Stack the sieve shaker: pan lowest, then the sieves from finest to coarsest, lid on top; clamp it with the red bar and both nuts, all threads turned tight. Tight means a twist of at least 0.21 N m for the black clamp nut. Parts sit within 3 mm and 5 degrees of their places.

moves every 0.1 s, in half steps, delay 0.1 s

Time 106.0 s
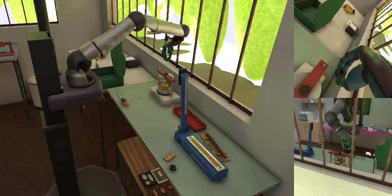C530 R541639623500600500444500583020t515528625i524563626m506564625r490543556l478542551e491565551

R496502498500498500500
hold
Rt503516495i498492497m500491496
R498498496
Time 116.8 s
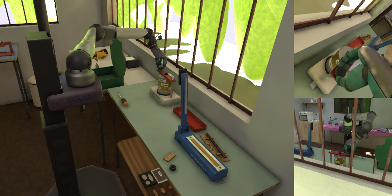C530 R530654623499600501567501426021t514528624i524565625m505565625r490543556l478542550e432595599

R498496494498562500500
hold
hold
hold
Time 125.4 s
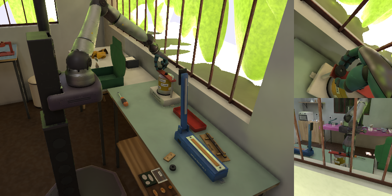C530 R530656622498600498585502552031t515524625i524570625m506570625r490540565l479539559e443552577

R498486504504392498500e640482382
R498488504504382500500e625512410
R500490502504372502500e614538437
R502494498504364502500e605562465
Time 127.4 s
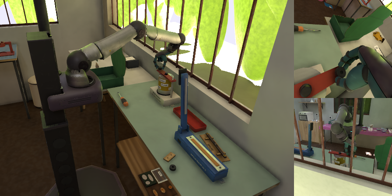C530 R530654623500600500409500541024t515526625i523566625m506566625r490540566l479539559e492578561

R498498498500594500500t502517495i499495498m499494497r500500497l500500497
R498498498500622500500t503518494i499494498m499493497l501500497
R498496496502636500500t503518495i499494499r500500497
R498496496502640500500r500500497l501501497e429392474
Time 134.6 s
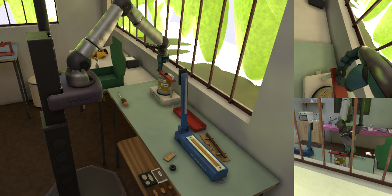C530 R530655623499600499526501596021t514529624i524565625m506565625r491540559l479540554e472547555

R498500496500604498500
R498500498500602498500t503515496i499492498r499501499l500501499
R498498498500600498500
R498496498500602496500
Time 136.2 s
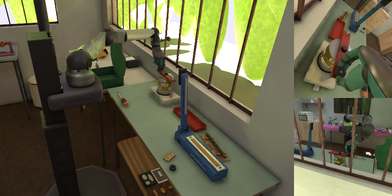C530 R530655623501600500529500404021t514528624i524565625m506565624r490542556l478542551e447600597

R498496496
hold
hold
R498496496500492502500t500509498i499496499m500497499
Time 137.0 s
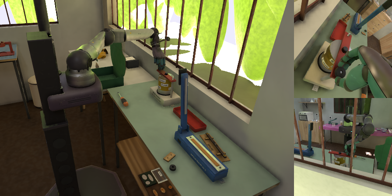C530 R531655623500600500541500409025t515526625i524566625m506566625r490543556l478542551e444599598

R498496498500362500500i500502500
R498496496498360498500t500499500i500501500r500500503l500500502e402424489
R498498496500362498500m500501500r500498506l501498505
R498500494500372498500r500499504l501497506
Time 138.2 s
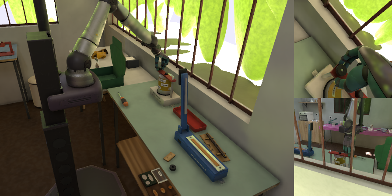C530 R530656622499600498564502577032t515524625i524572626m506570625r490540566l478540559e455547568

R500488502504372500500l501499501e612532439
R500494500504362502500e603556465
R500496498502360502500
R500498496502358502500
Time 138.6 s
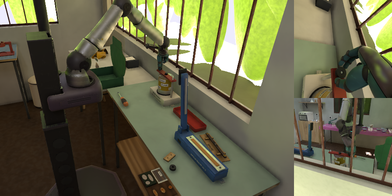C530 R530655623500600499498501600031t515524625i524570625m506570625r490540566l479539560e474549556

R500498494502358502500
R500498494500358502500
R500498494500364502500e552644550
R500498494498400502500
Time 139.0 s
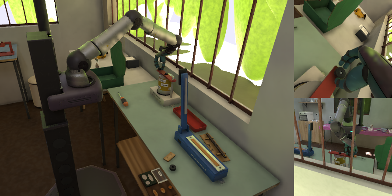C530 R530655623501600500427500568031t515523625i524570625m506570625r490540566l479539560e487565557

R498498492498442502500
R498498492
R498498494
hold
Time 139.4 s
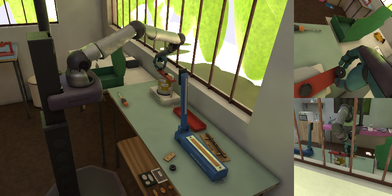C530 R530655623500600500408500539031t515523625i524570625m506570625r490540566l479539560e491579563

hold
R498500498500504500500t500506500i500495500m500496500
R498498498500506500500
R498498496500512500500t500506500i500495500m500496500
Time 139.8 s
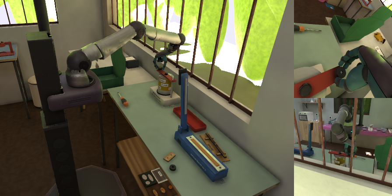C530 R530655623500600500408500540027t515526625i524567625m506568625r490540566l479539560e491579563

R498498496500520500500t500502499i500500499m500501500
R498498498500556500500t501509497i500498499m500498499r500500499l500500499
R498498498502592500500t502515496i499495499m500495498r500500497l500500497
R498496498502622500500t502518495i499493499m500493498l501500497e455380457
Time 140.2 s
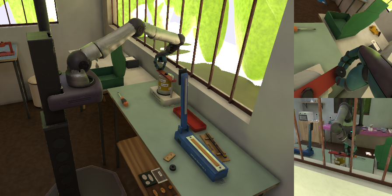C530 R530655623500600499417500556023t514527624i524565625m506566625r490540566l479539559e490575561

R496496496502636500500i499493498r500500497
R496496498500640500500t503517495i499492498m499494498r500500497l501501497
R498496498500642500500
R498496498500642498500r500500497l500500498e408424511
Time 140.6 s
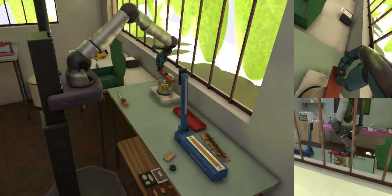C530 R530655623499600500477500597021t513528624i524564625m506565625r491540562l480540555e482556555

R498496498502640498500t505518495m500494498r500500497l500500498
R498498496500628498500
R498498496500616498500r499501497l500501498
R498500498500606498500e351524618
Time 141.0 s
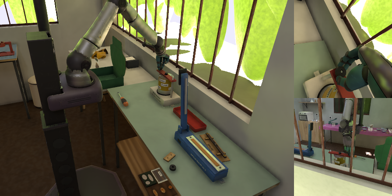C530 R530655623499600500551501586020t514529624i524565625m506565625r491540559l479540553e467546558

R498500498500602498500t504515496
R498498498500600498500i498491497r500501499l500501499
R498498500500602498500
R498496500500606496500
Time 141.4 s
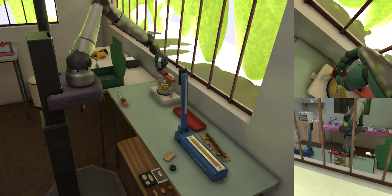C530 R530656623498600500590501544020t516530624i524565625m506565625r490541557l479541551e443552578

R498494500498610496500r500501499
R498494500498620496500e430688574
R498496500498628498500
R498496500498636498500
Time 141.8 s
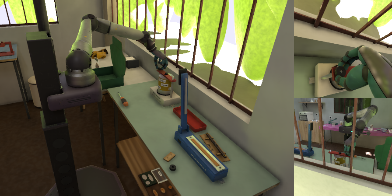C530 R530655623499600501598501483021t516529624i524565625m506565625r490542556l478541551e422579595

R498496500498640498500e593598515
R498498498498642498500
R498498498498636500500
R498496496498600500500
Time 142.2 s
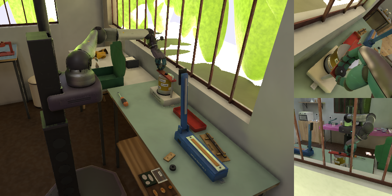C530 R530655623501600501557500418021t515529624i524565625m506565625r490542556l478541551e432598599

R498496494498556500500
hold
R498496496500506502500
R498496496
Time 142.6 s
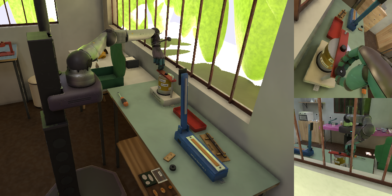C530 R530655623501600499527499404021t516529624i524565625m506565625r490542556l478541551e448600597

hold
Rt501515496r500501500
R498496496500498500500t500508498i499495499m500497499
R498496496500492500500t500501500i500499500m500499500r500499500
R498496498500470500500t500498500i500502500m500502500r500499500
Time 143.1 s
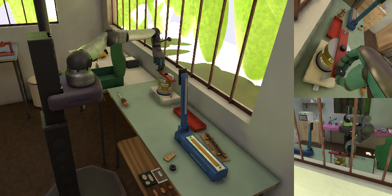C530 R530655623500600500527500404021t516529624i524565625m506565625r490543556l478541551e448600597

R498498498500430500500t500497500i500504500m500504500e404494517
R498498498500392500500t500497500m500504500
R498498498500370500500
R498496496500362498500t500498500r500500501l500499501e380440498
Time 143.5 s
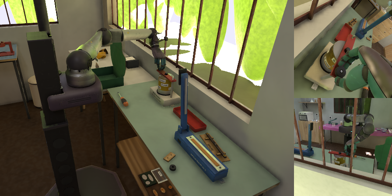C530 R530655623500600500547500412027t516526625i524568625m506568625r490542556l478541551e437599599

R500498494500362498500r500499502
R500498494500366496500l500499501
R500498494500378496500r500499504l500500502
R500500494502386496500t499500500r500499504l501499505e558336432
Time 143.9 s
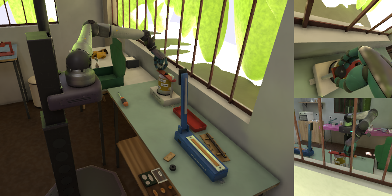C530 R530655623498600500598502478030t516524625i524570625m506569625r490541558l478540552e421585597

R500500494502394498500m500501500
R498498496502398498500r500500502l500500503
R498494498502400498500r500500502l500500502
R498490500502398498500l500500502
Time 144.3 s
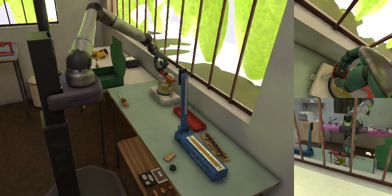C530 R530656622499600500592501540031t515524625i524570625m506570625r490540562l479539557e435558584

R500488502502394498500r500500502
R500488502502388498500r500500502l500500501e639480390
R500490502504378500500e622514420
R500492500504370502500l500500501e609540451
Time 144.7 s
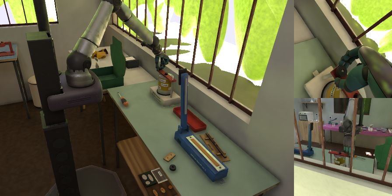C530 R530656623500600498554501584031t515524625i524570625m506570625r490540564l478539559e462546562

R502496498502362502500r500500501e601562473
R502498494502360502500
R502498494500358502500
R500500492500358502500e575620528
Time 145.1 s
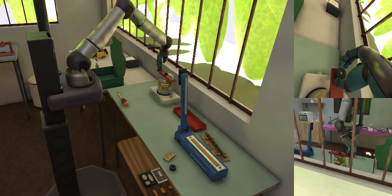C530 R530655624501600500482501598032t515523625i524570625m506570625r490540566l478539560e478553556

R500500492498360502500e563638544
R498502492498372502500e547640549
R498500492498412502500e531606537
hold
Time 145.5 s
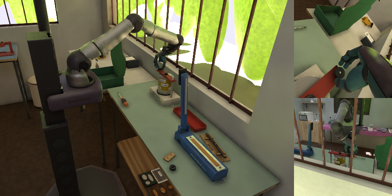C530 R530655624501600501417501556032t515523625i524570625m506570625r490540566l478539560e489572561

hold
hold
hold
R500500498500504500500t500504500i500498500m500498500
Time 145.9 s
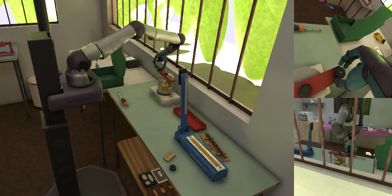C530 R530655623500600500408500539031t515523625i524570625m506570625r490540566l478539560e490579563

R500500498500506500500t500506500i500495500m500495500
R498498496500512500500t500506500
R498498496500520500500t500500499i500495500m500495500
R498498498500556500500t501506498i500499499m500499499
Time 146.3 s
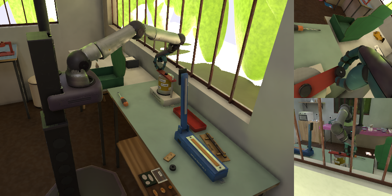C530 R530655623500600500409500541025t515526625i524566625m506566625r490540566l478539560e490578563

R498498498500592500500t502515496i499496498m500497498r500500498l501500498
R498496496502622500500t503523494i499493498m500494497r500500497e455382459
R496496496502636500500t503522493i498492498m500493497l501500497
R496496496502640500500t504522493i498491497m500492497r500500497
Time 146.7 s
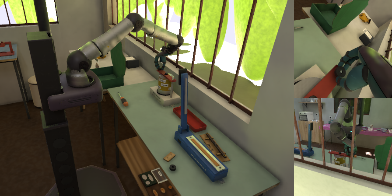C530 R531655623500600499434500575021t513528624i524565625m506565624r491540564l479539558e487566558

R496496498502642500500i498490497r500500497l500500498
R496496498502640500500l500500498e410424509
R496496498502638500500t506521494r500500497l500500498
R496498498500628500500l500501498
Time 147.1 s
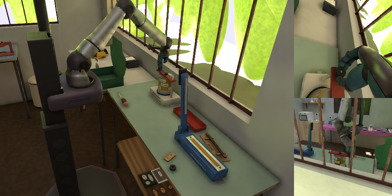C530 R531655623500600500507500600020t512529624i523565625m506564624r491540561l479540556e475550555

R496498498500618500500t506520494m500493498r499500497l500501498
R496500498500610498500
R496500498500604498500t505517495i499491498r500501498l500501498
R496498500500602498500i499490497e312610652
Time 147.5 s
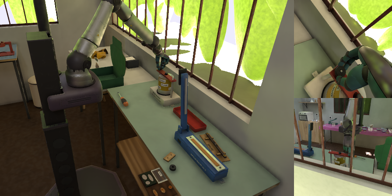C530 R530656623499600500564501577020t513530624i523566625m506565624r490540558l479541553e456546567

R496496500500602498500l500501498
R496494502500604496500t504516495m500494498r499502499
R498494502498606496500
R498494502498616498500
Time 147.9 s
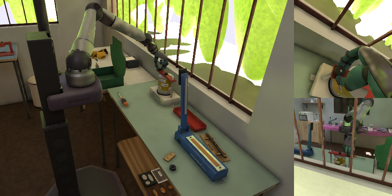C530 R530656622499600501597501522020t515529624i524566625m506564624r490541557l478542551e429565589

R498494502498626498500e487664548
R498496502498636498500
R500496500498640498500
R500496498498642498500
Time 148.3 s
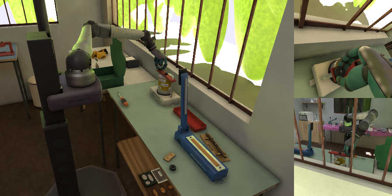C530 R530655623499600501590501456021t512529624i524565625m506565625r490542556l478542551e423592599

R500496496498636500500t508516496i498492498m500492497r500501500
R496494492496602500500
R496494492
R494494492498524500500t511517495i498495498
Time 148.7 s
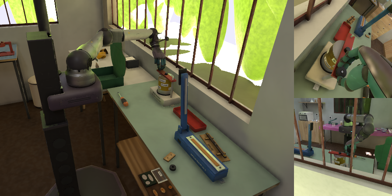C530 R531655623501600501536501407020t511529624i524563625m507566625r490543556l478542551e444599598

R494496494t511516496
Rt511516496m499493497
Rm499495498
R502498496500498500500t505509498i499496499m500497499e506510502
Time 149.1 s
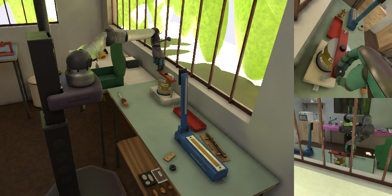C530 R530655623501600500527500404021t513529624i524565625m506564624r490543556l478542551e447600597

R502496498500492500500t500501500i500499500m501500500
R502496498500474500500t500498500i500502500m501502500
R502498500500444500500t501496500i500504500m500504500
R500498500500414500500i500504500m500504500
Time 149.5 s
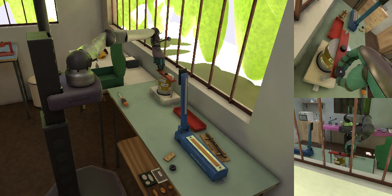C530 R530655623501600500531500405023t512527625i524566625m507565625r490543556l478542551e446600597

R498498498500396500500t501498500i500501500e380476512
R496496496500388498500r500499502l500499501
R498498496498388498500t501499500i500500501r500500504l501498505
R498496496498388498500r500499504l500499504e430428486
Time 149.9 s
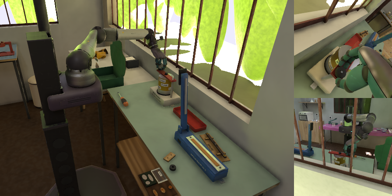C530 R531655623500600501574501433030t513524625i524569625m507569625r490543557l478542551e429596599

R498498496500388498500t502500500i500501500m500501501r500497504l501498504
R498498496500404496500r500498504l501499505
R498498496500438496500r500499505l501499504
hold
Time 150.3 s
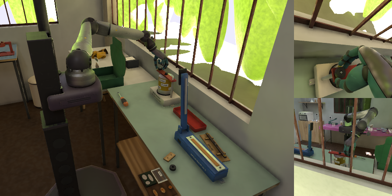C530 R531655623499600501599501489031t515523625i524569625m507570625r490540562l479539557e421582596

Rl500500501
R498498498500498500500r500500501
hold
hold
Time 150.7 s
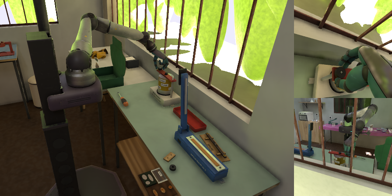C530 R530655623501600500600499502031t515523625i524570625m507570626r490540566l479539559e422577595

Rt500505500i500496500m500494500
Ri500490500
Rt500505500i500493501m500494500
Rt500500499i500495500m500499500
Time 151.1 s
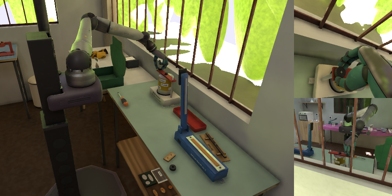C530 R530655623501600500600499502024t515526625i524564626m507566626r490540566l479539559e422577595

Rt501511497i499497498m499494497r500500499
Rt502523493i498491496m499489495r500500497l501501498
R498498496500502500500t503532488i497486495m499485493
R500498496502528500500i498486495r500500497l501500497
R500498496502560500500i498485495m500485494r500500497l500500498
